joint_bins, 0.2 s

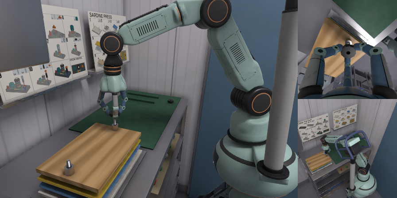R joints -30 23 85 -4 66 -157, 459 259 1076, 0 0 -100, -99 -15 0, 32, tips 0 -21 146, 23 13 146, -21 12 146. Torso joints 280. Base. Camera 123 815 1381, 31 -88 -36, -94 -35 4

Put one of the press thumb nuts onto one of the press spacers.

128 131 130 128 124 128 29 128 128 128 128 128 128 128 128 128 128 128 128 128
